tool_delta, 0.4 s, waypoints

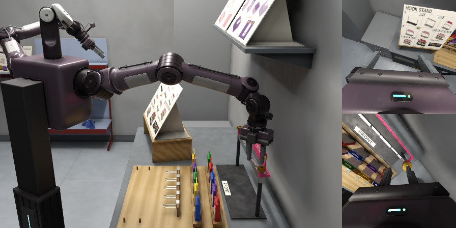R 315 576 1123, 4 100 -1, 79 -4 -62, 40. L -399 317 1928, 68 72 16, 23 0 -97, 110. Base. Camera 827, 0 33 94, 100 0 0

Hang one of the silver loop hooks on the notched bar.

R495342519483512539496 L500501499500500500500 B500500500
